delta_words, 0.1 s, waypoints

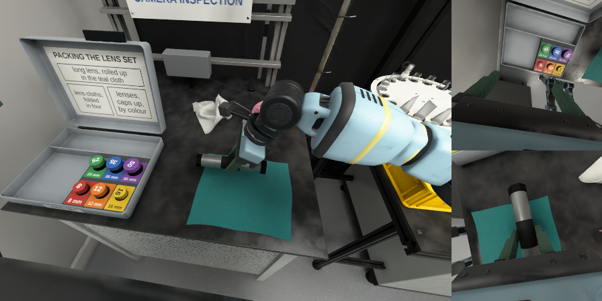R 16 394 292, -42 91 6, 14 0 99, 35. L -431 175 256, 0 100 0, 99 0 -14, 110. Base. Head 8 50. Camera 458, 0 77 64, 100 0 0

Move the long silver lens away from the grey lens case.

R right 20 near 30 tipaway 0 close 6 L right 0 tipaway 0 B500500500 E497500
